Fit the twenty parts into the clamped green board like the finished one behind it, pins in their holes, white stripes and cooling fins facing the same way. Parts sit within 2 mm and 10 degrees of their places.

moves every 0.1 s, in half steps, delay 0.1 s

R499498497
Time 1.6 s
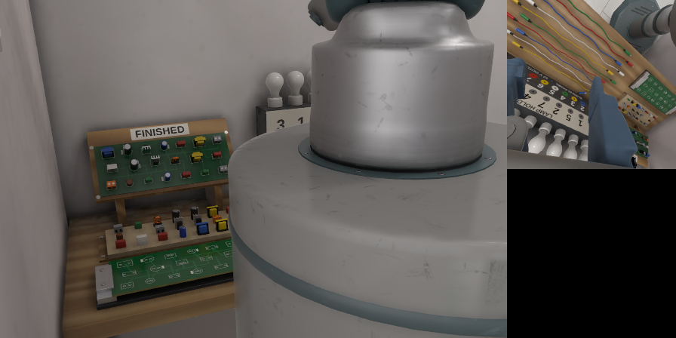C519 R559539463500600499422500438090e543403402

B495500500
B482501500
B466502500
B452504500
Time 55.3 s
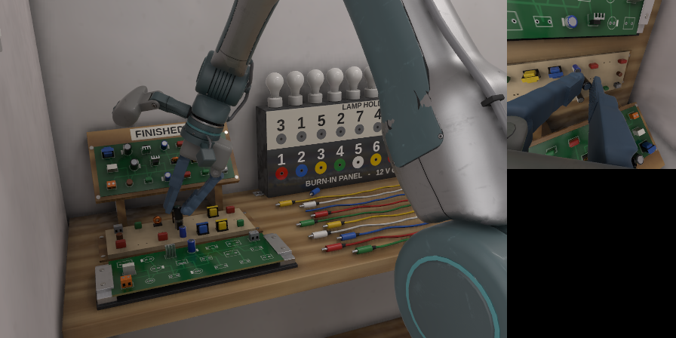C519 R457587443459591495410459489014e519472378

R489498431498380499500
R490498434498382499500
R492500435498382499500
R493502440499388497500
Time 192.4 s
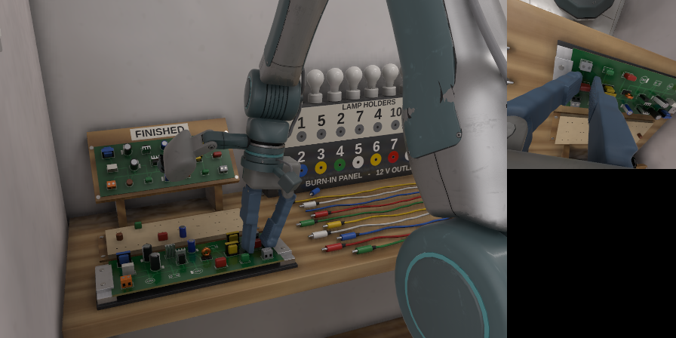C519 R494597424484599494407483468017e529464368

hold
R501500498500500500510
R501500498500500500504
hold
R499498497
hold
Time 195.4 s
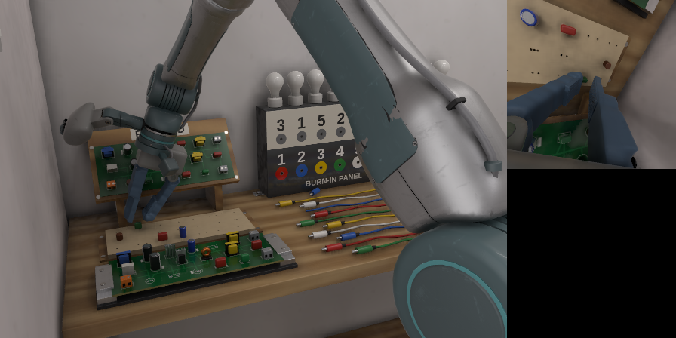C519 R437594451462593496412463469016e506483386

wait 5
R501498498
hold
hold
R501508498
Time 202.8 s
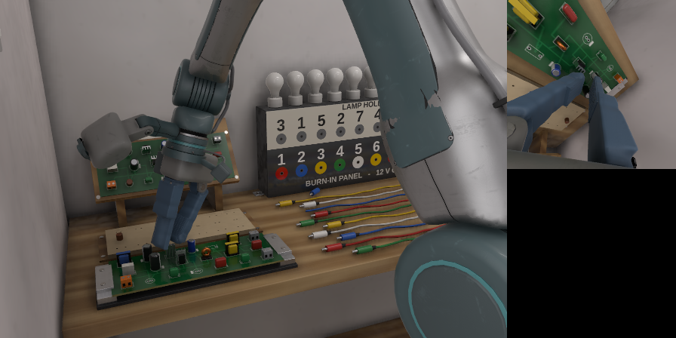C519 R458590417475593474447464423014e516470372

R489498558501414494500
R489500558504416493500
R489510554504424493500
R493518544503438495500
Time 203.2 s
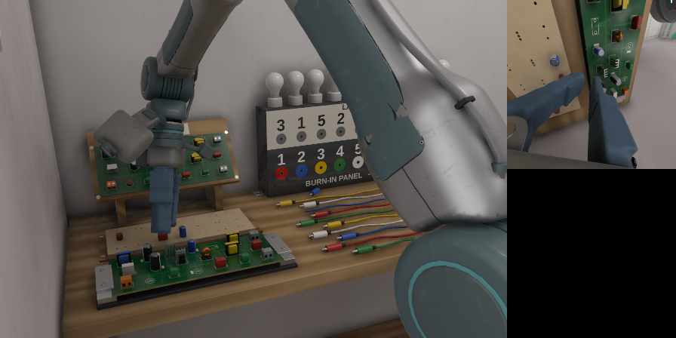C519 R456590429497594467499466406014e506481384

R496522530502456497500
R496518519503472499500
R498510508
hold
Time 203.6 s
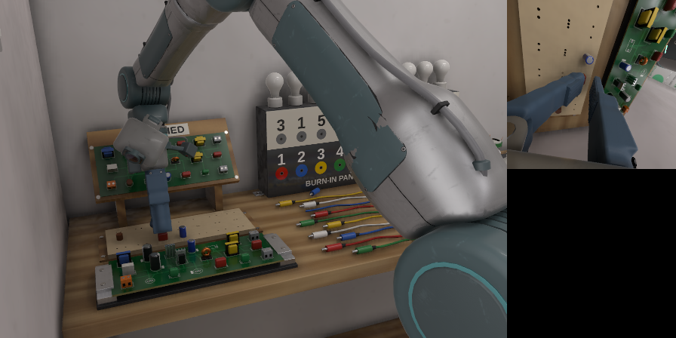C519 R455594436511594469530467410014e499489389

hold
hold
R501498498500500500500
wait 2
R503508499
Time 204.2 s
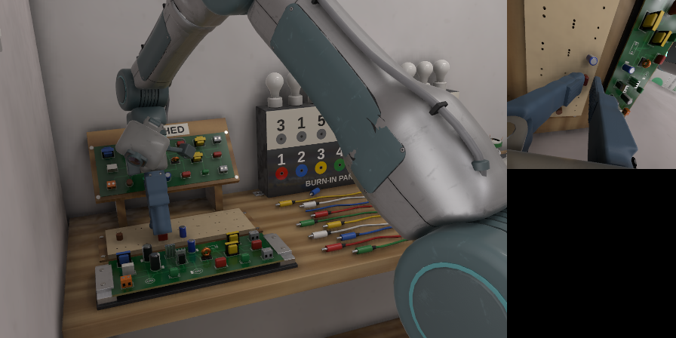C519 R454595437511595470531468411014e499490389

R503516499
R503520499
R501514498
hold
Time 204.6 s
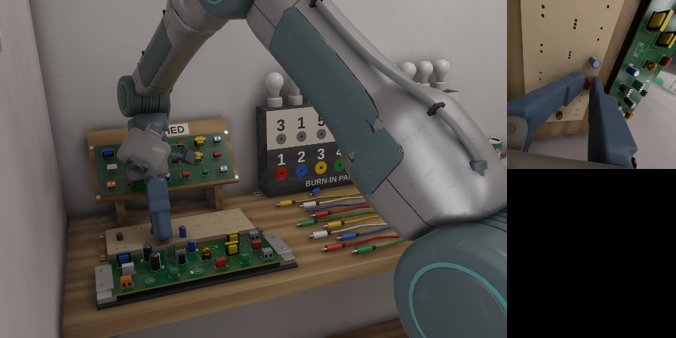C519 R455598437511595470531468411014e498491390

R501502498
hold
R501498498500500500493
hold
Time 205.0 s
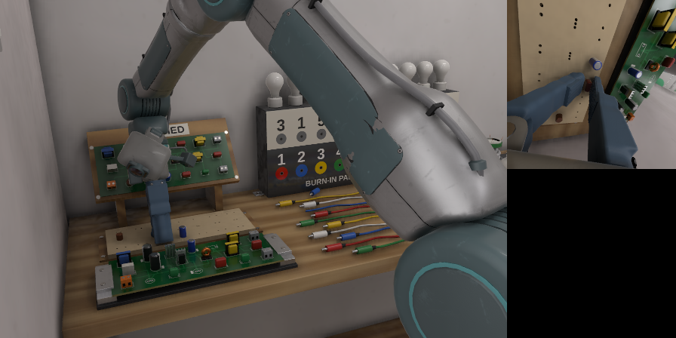C519 R455599437511595470531468411014e498491390

R501498498
hold
hold
R501498498500500500497
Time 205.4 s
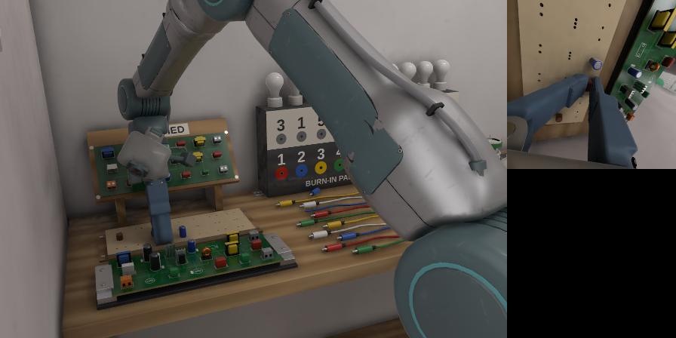C519 R455599437511595470531468411009e498491390

hold
hold
R503488499
R506476497
R519462491
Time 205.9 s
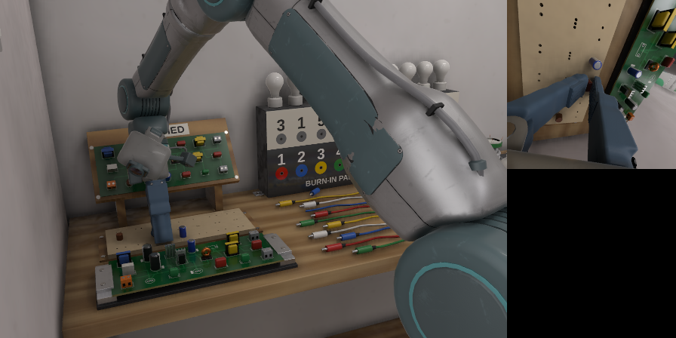C519 R455598437511595469531467411008e498491390

R537460480
R558470472
R571482465
R578492462
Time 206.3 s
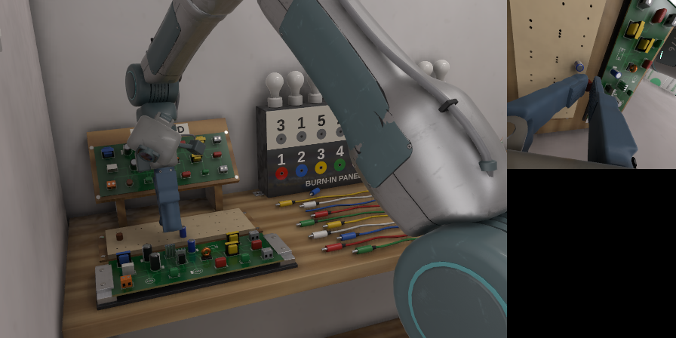C519 R461592434511595470531468411008e503484386

R574498465
R559506470
R540514479
R520518489
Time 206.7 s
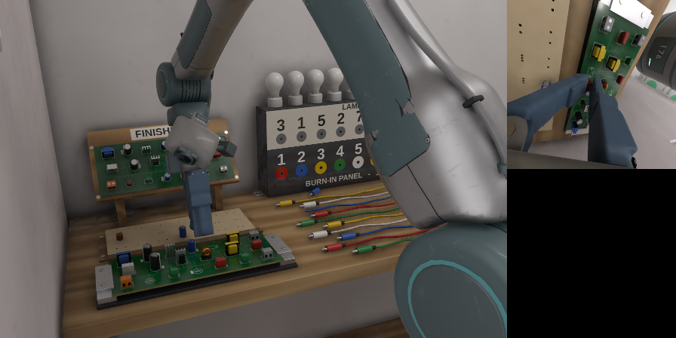C519 R475592427510595470531468410008e511477381

R507516495
R501510498
hold
hold
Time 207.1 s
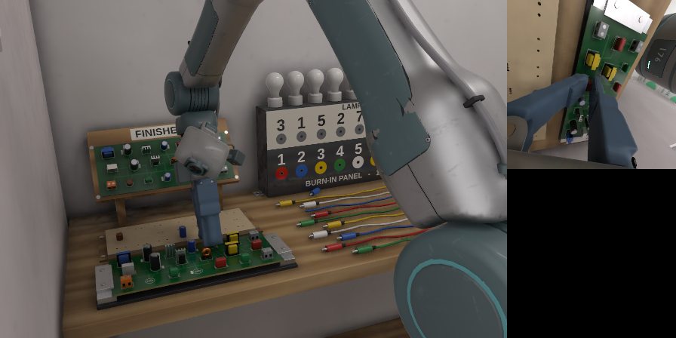C519 R478595426511595469531468411008e511477382

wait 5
R501500498500502500500
R501504498
R501508498
R501506498
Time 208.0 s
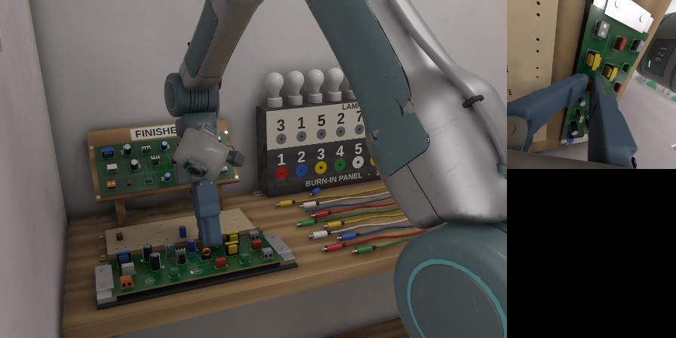C519 R478596426511595469530467410008e511477382

hold
hold
hold
R501498498502500501504
R501500498
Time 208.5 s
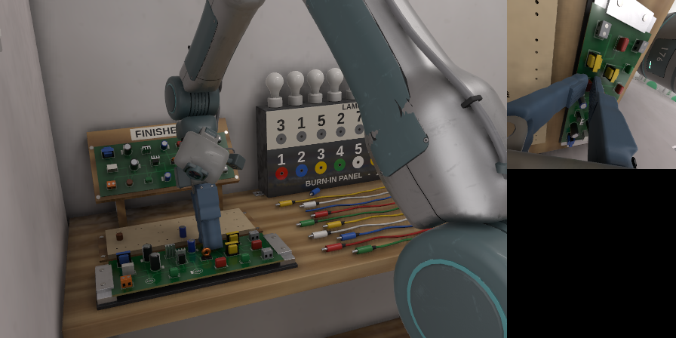C519 R478597426511595469530467410008e511477382

R501500498
hold
hold
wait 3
R501490498
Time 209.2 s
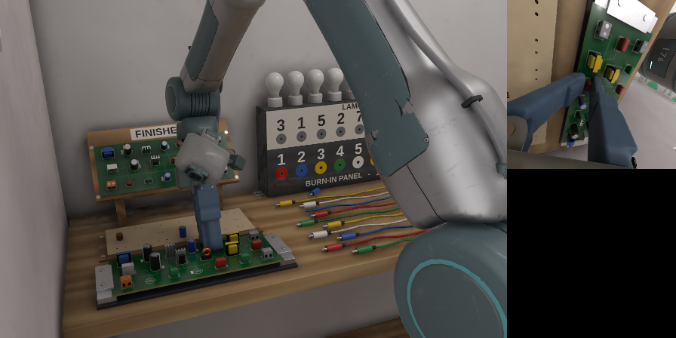C519 R478597426510595470530468410012e511477382

R501480498
R496474502504496500500
R489474510508490502505
R472482528517476507500
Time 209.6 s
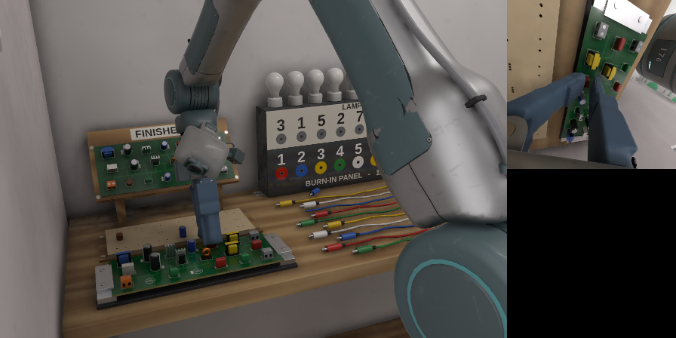C519 R477594426511595472532470410012e512476381

R460490544525466512500
R451498552530460515500
R451500552529460517500
R457502542523466516500
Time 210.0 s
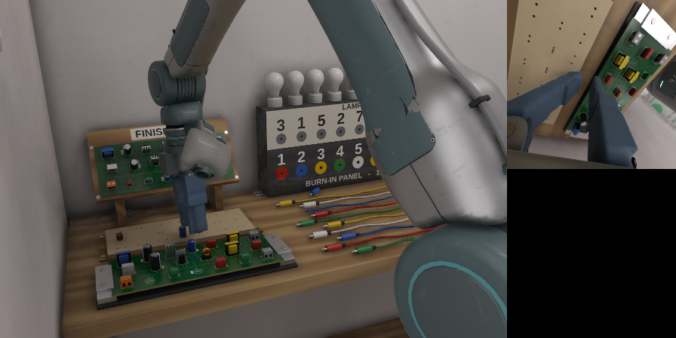C519 R469593435507599490554488417017e510475378

R470502531518476513500
R485502517509486508500
hold
R501498498
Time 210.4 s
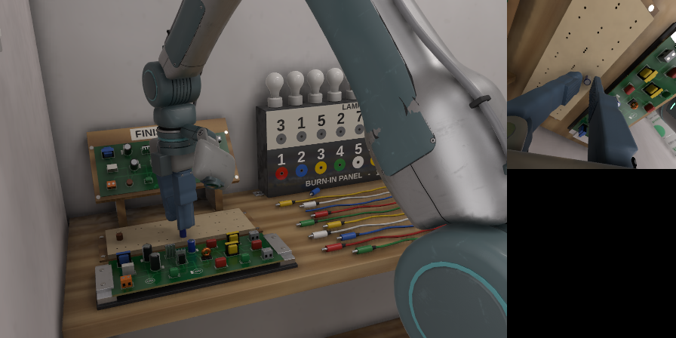C519 R464593441500600500567500426017e510475377

hold
hold
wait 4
R501506498
R501514498
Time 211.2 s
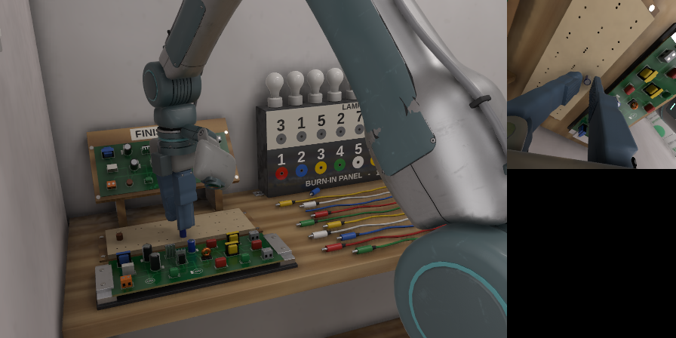C519 R464593441500600500567500425017e510475377

R501520498
R501518498
R500514500
R500508500
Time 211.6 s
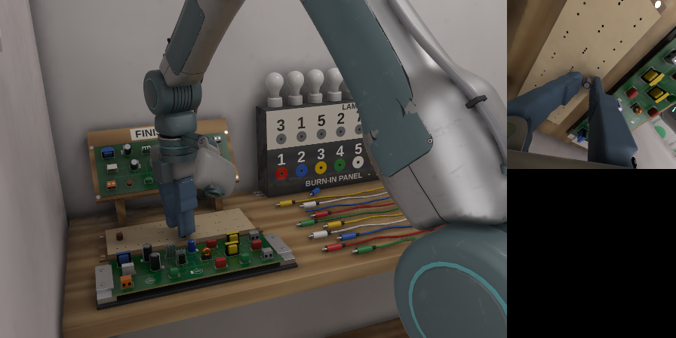C519 R464597441500600500567500425017e509476379

R500504500
hold
R501500498
R501498498500500500490
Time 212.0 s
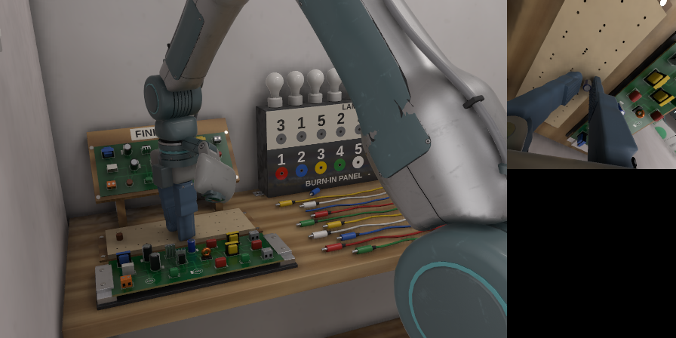C519 R464599441500600500567500425017e508477379

hold
hold
hold
hold
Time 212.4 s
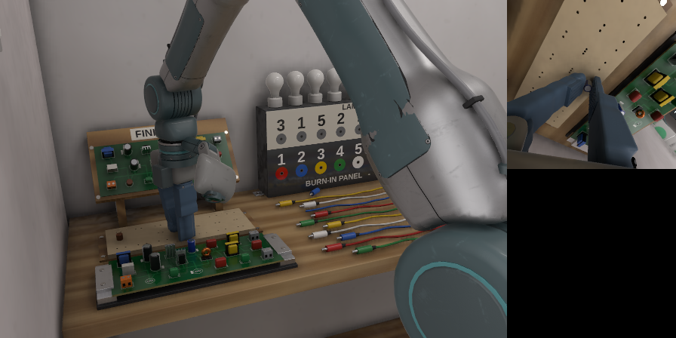C519 R464599441500600500567500425012e508477380

R501498498500500500495
hold
hold
R500492500
R501486498500504500500
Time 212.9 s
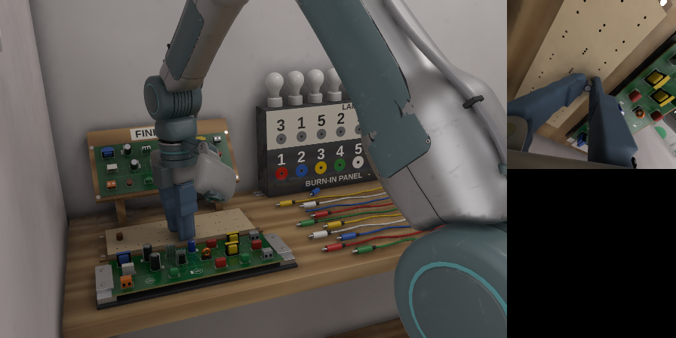C519 R464599441500600500567500425012e508477380

R502476497502512501500
R503470490502522501500
R504464486500536500500
R505464480500552500500
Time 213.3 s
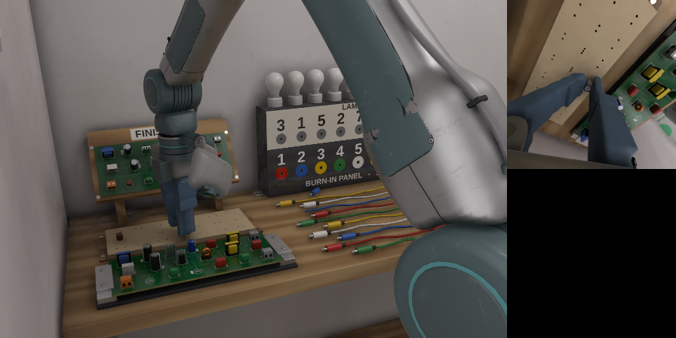C519 R464595440500600501561500420012e509475378

R508472475500572500500
R509480468500586500500
R510490464497598501500
R510494459499608502500
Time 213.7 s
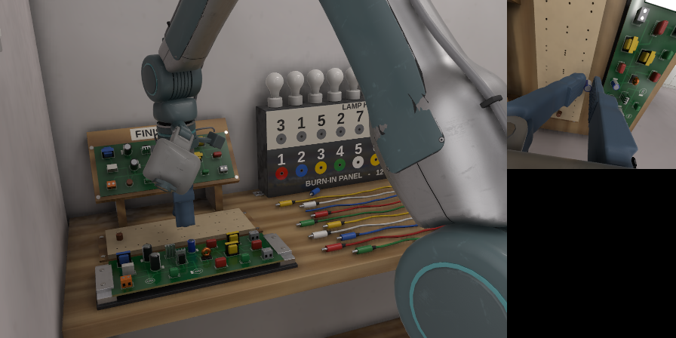C519 R465590436501600501519501402012e512471373

R513498459499614502500
R513498459500616500500
R512498460499616502500
R512498460500616500500
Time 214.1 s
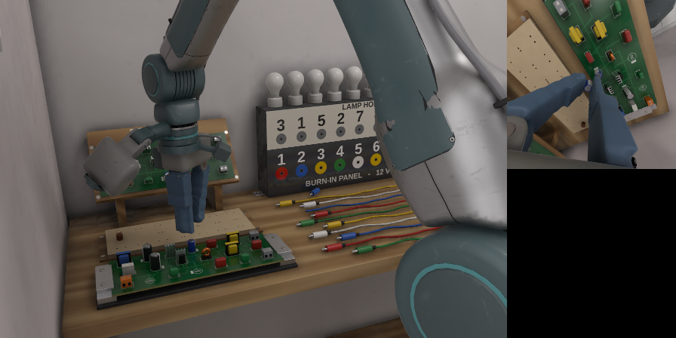C519 R467590428501600500445500417012e514468368

R513498459500616500500
R513500459500616500500
R512498460502614501500
R512500460502612501500
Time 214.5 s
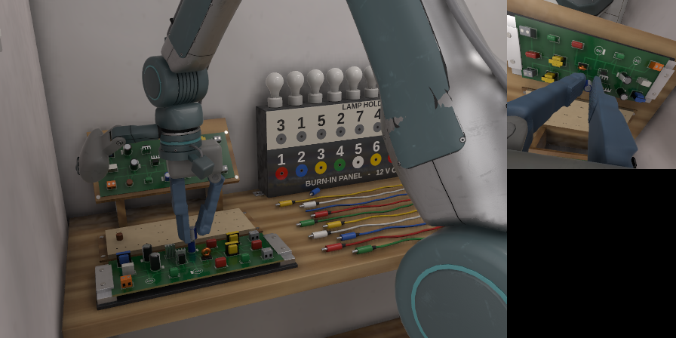C519 R469590420501600499402501482012e516465364

R510504464500602500500
R509512468500590500500
R508518475500574500500
R508520479500558500500
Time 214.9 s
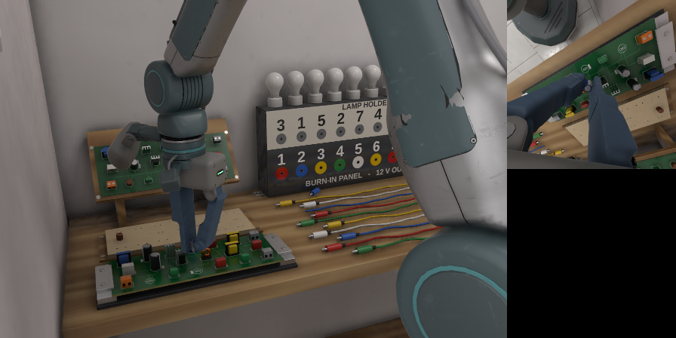C519 R471591413500600500414501551012e517464360

R506518485500540500500
R503512490500524500500
R501506494500512500500
hold
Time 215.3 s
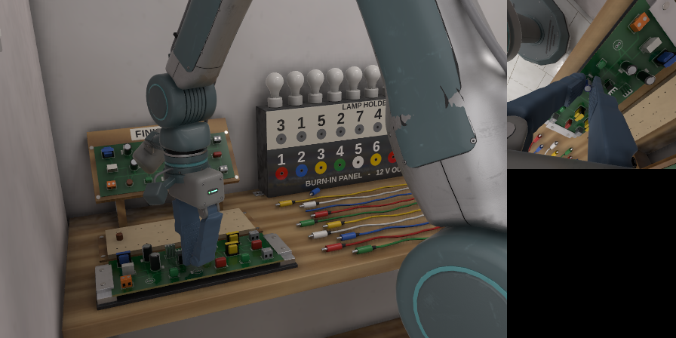C519 R472595410500600500434500575012e517464360

hold
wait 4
R503500499500498500500
hold
R502504501
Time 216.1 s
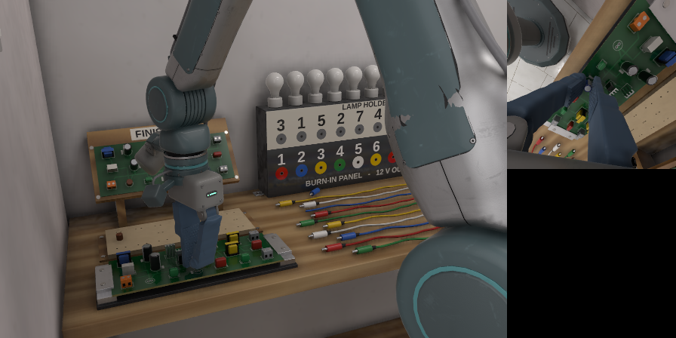C519 R472596410500600500435501576012e517464360

R500506500
R501506498
R501502498
hold
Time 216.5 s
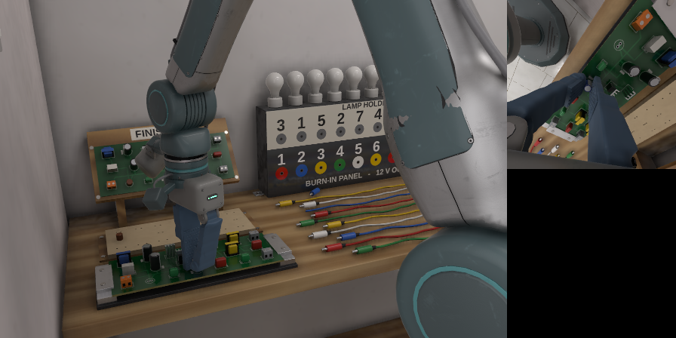C519 R472597410500600500434501576012e516464361

hold
R501500498500500500510
R501502498500500500506
hold
hold
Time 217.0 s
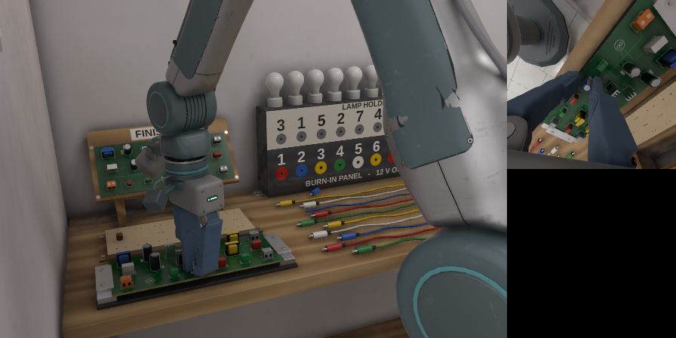C519 R472598410501600500434501576022e516465361

hold
hold
hold
R500490500
R499480502
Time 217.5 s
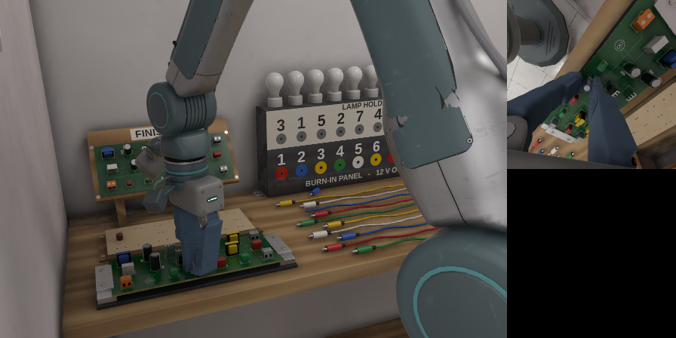C519 R472598410501600499434501576018e516465361

R494468506502498501500
R486466513505496503497
R462470529508494507500
R439478548512490512500
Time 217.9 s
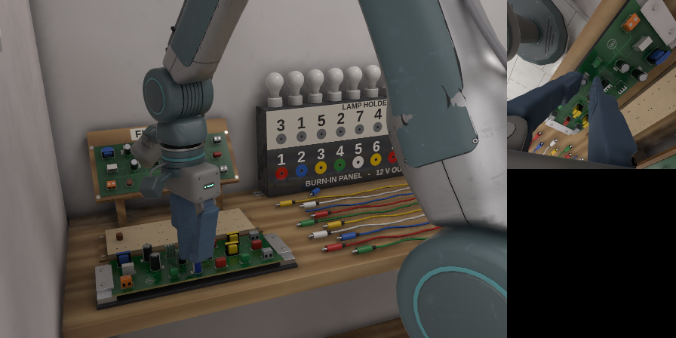C519 R470592412499600502433498574017e517463359

R419488564514486515500
R406494573518484517500
R401498579517482519500
R401500579516482521500
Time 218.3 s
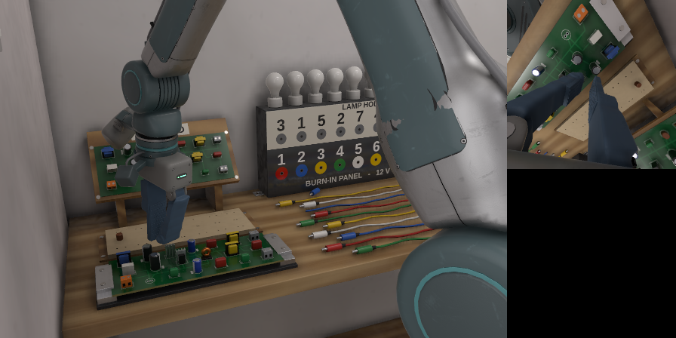C519 R453590425489599511427485567015e512466363

R407508575516484521500
R415518566517486519500
R437522549513488514500
R459520531507492511500
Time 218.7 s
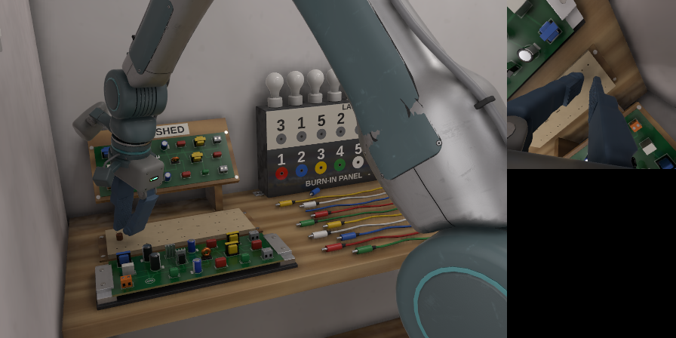C519 R435593440476595518423470556015e504474371

R482510515
hold
hold
R503498499
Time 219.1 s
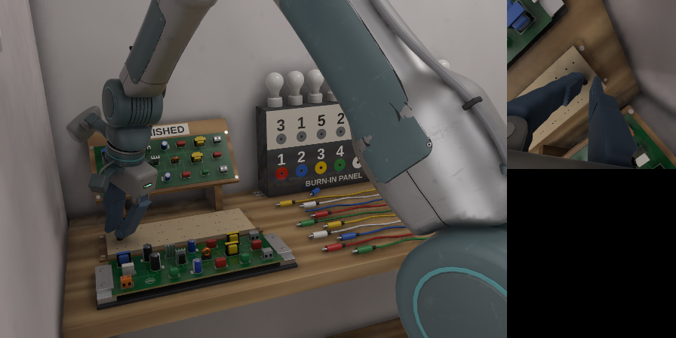C519 R431595442472594519423466554015e502477375

hold
hold
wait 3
R501506498
R501512498
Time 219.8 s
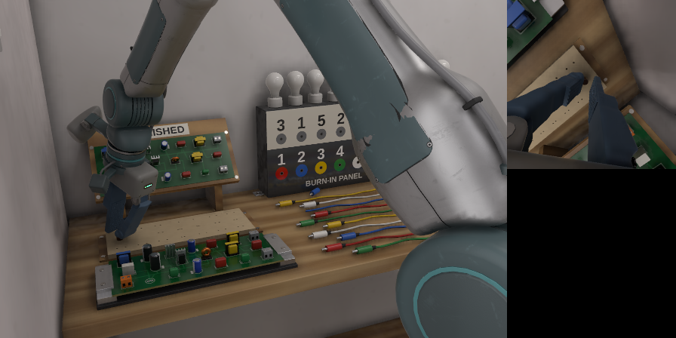C519 R431595443472594519423466554015e502477375

R501516498
R501510498
R503506499
R503502499
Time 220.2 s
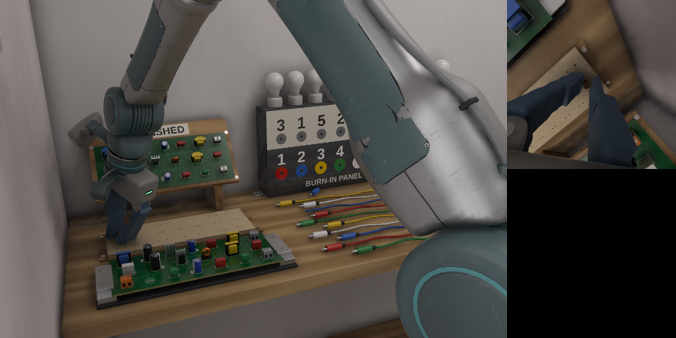C519 R431598442472594519423466554015e501478376

hold
R501498498
R501498498500500500493
hold
hold
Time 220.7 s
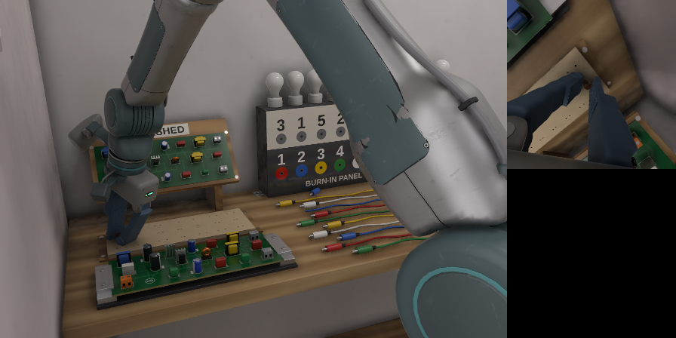C519 R431599442472594519423466554015e500478376

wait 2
R501498498500500500497
R501498498500500500497
R501498498502500501497
R503498499502500501497
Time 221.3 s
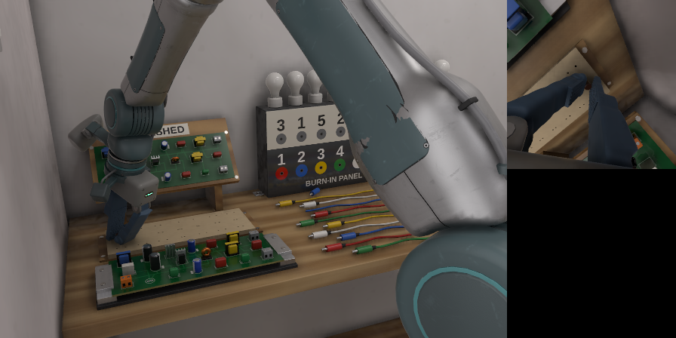C519 R431599442472594519423466554011e500479376

R503498499500500500497
hold
hold
R501486498500500500497
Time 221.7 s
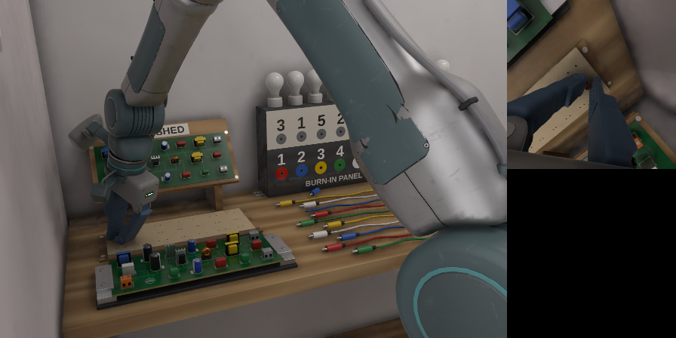C519 R432599442472594519423466554011e500478376

R504474493
R514458476
R527454453
R543464426
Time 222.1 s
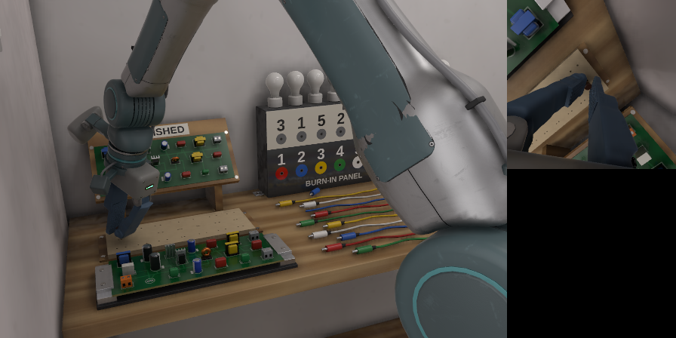C519 R433594440472594520423466554011e502476373

R556478405
R563492393
R565496392
R561500396
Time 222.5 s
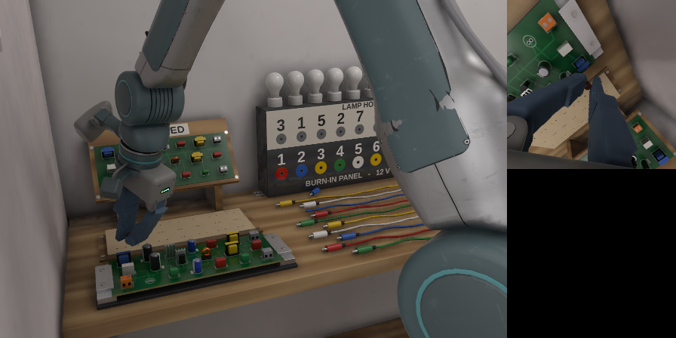C519 R444590421471594520423465553011e511466361

R554500409
R537506436498500499497
R523512465
R511520485
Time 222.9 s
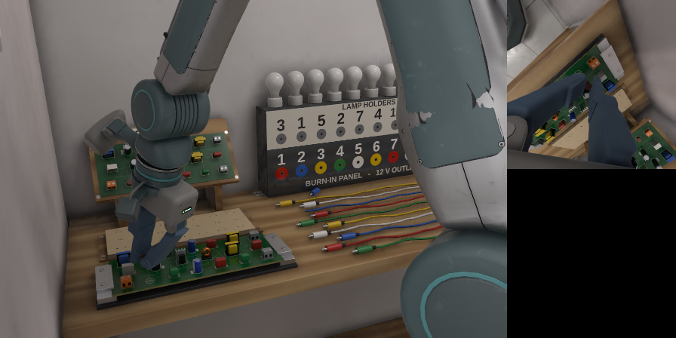C519 R453591405471594520423465554010e519460351

R504520493
R501516498
R500510500
R502504501
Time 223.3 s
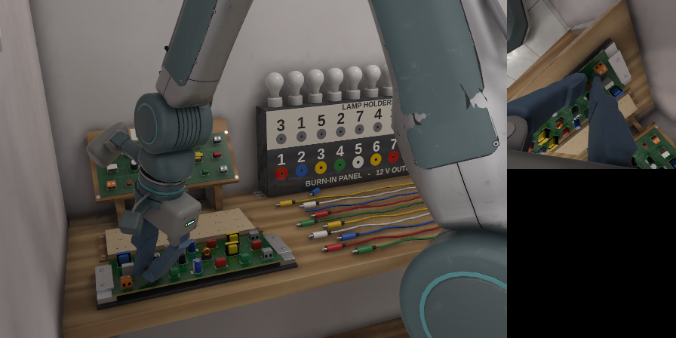C519 R453595404472594520423466554010e518461352

hold
hold
R501498498
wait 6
R503502499
R503506499
